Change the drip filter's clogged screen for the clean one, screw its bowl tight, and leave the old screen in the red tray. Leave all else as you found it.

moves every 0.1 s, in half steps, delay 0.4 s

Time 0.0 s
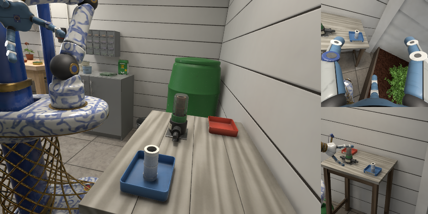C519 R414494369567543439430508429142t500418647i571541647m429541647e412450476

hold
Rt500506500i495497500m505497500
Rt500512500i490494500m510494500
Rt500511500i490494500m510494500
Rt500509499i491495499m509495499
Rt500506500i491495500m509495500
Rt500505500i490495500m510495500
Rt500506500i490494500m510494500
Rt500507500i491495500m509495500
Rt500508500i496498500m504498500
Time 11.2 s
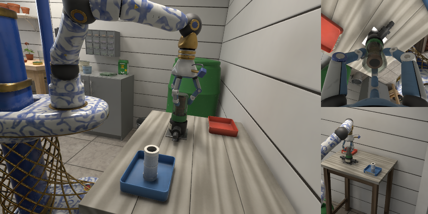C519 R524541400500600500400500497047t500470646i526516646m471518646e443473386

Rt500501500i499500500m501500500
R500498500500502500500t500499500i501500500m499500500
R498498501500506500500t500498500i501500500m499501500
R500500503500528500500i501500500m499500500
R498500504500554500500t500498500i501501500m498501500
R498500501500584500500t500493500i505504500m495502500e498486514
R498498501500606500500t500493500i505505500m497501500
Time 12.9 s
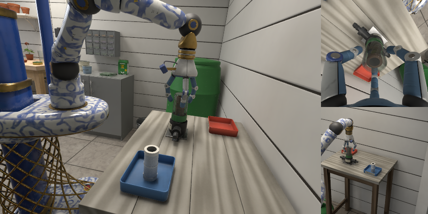C519 R523541401500600500508500600064t500460646i535520646m466520647e443465396

R500500500500620500500
R500500500500618500500
R500500500500618500500e504492522
R500500500500618500500
R500498500498618501500
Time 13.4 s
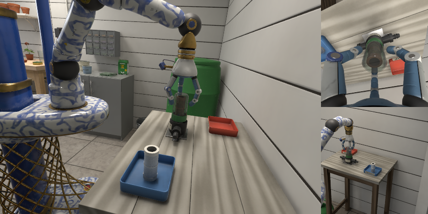C519 R523541401500600500591500541064t500460646i535520646m466520647e444460403

R500498500497618500500
R500500500499618498500
R499500498500618500500e502496516
R500498500500618500500
R500500500500618500500
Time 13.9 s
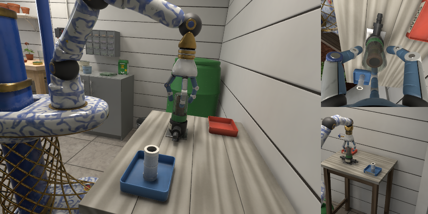C519 R523541401500600500579500439064t500460646i535520646m466520647e445458410

R500500503499618498500
R500500500497618500500
R500500500498618501500e505498516
R500500500500618500500
R499500498500618500500
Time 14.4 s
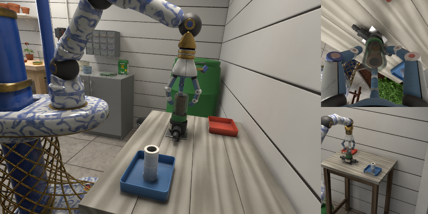C519 R523541401500600501484501401064t500460646i535520646m466520647e446457416

R498498501500616500500
R500498500497602500500
R500500500497582500500
R500500500500548500500
hold
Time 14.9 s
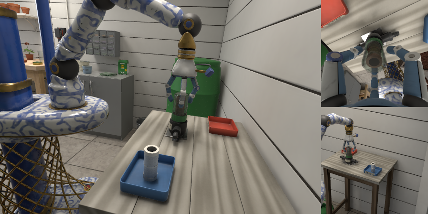C519 R523541401500600501406500467064t500460646i535520646m466520647e448456421

hold
hold
Rt500502500i498498500m503498500
Rt500505500i496497500m504497500
Rm504497500
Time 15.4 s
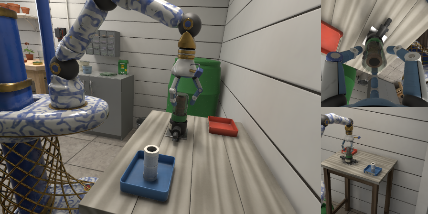C519 R523541401500600500401500515064t500460646i535520646m466520647e449456424

R500500500500498500500t500505500i496498500m505497500
Rt500505500i496498500m505497500
R500500500500498500500i496498500m505498500
R500500500500492500500t500499500i496498500m500500499
R500500500500480500500t500505498i494496498m508496497
R500500500500462500500t500517494i480488491m522487490
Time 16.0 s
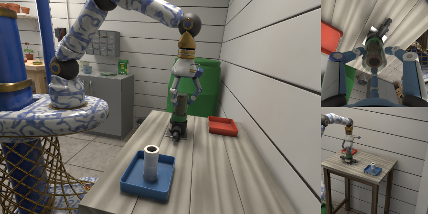C519 R523541401500600500401500514053t500465646i531518646m471517647e449456424

R500498500500442500500t500528488i468481482m534481481
R500498500500416500500t500530486i465479478m537480477e493500480
R499498498500396500500m536480478
R499496498500386500500t500529487i466478479
R500496500500382500500
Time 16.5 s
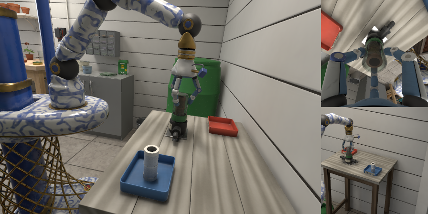C519 R523541401500600500400500494048t500468646i528517646m472515646e449456424

R500498500501382502500
R500498500501382502500
R500498500503382500500e493504473
R500498500502384499500
R500498500502384499500
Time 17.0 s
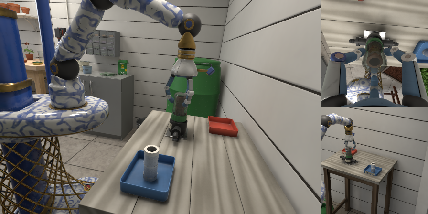C519 R523541401500600500448500415047t500469646i527517646m473515646e447456419

R500496500500382500500
R500498500501382502500i467477479m537481478
R500498500501382502500e497508472
R500498500501382502500
R501498502501382502500
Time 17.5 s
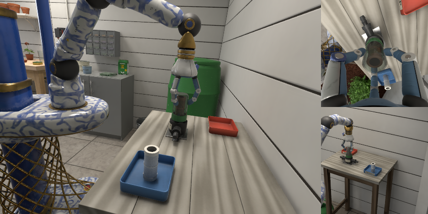C519 R523541401500600500549500413047t500469646i527517646m473515646e445457413

R500498503501384502500
R500498503500382500500e494510472
R498498501500382500500
R498498501501384502500
R498498501501384502500
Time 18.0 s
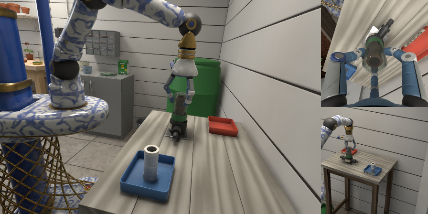C519 R524541401500600500600500501047t500469646i528516646m474515646e445459407

R498498501501382502500
R498498501501382502500e499518471
R498498501500382500500
R498498501500382500500
R498498501500382500500
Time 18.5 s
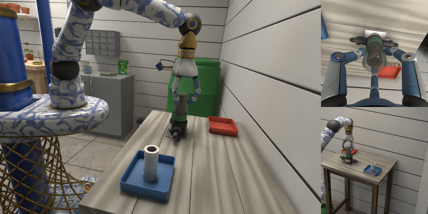C519 R524541401500600500548500588047t500469646i528516646m474515646e443462400

R500498500501382502500e500524470
R500496500500384500500
R500498500500384500500
R500498500500386500500e501524474
R500498500500398500500
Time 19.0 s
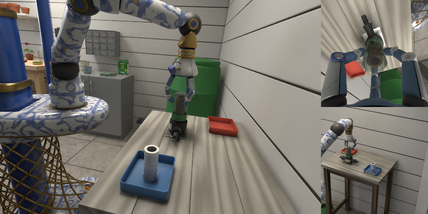C519 R524540401500600500446500584047t500469646i528516646m474515646e443466394

R499498498500420500500
R500498500500454500500
R502498499500482500500i466477478m535480479
hold
hold
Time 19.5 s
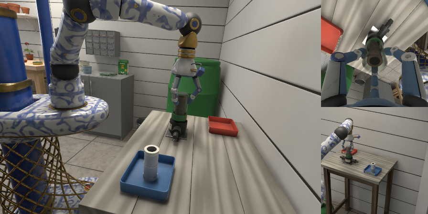C519 R523540401500600500400500503047t500469646i528516646m474516646e443472387

R500500500500500500500
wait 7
Rt500527488i467478479m533481480
Rt500514496i483488493m517490493
R502498499500502500500t500499500i500500501m500500501
Ri501500500m499500500
R502498499500506500500t500499500i501501500m499500500
R500500500500528500500t500498499i501500499m499500499
R500500500499554498500t500497500i502501500m498501500
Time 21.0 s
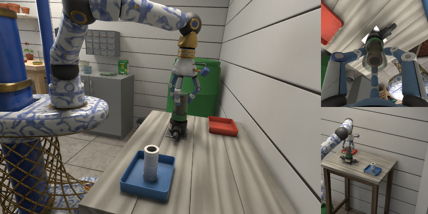C519 R523540401500600500401500488047t500468646i528516646m474516646e443473386

R499500498499584498500t500494500i504503500m494503500
R500498500500606500500i504502500m493503500
R500498500500616500500t500497501m495502500e500480524
R500500500500618500500m498500500
R497500500500618500500
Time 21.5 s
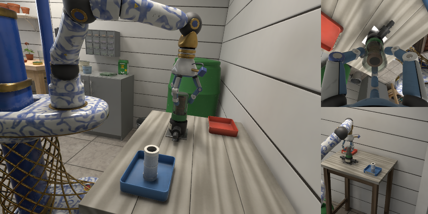C519 R523540401500600500400500509054t500465646i531517646m471518646e443472387

R500498500500618500500
R500498500498618501500
R500500500498618501500e503484525
R500500500499620498500
R500500500499620498500
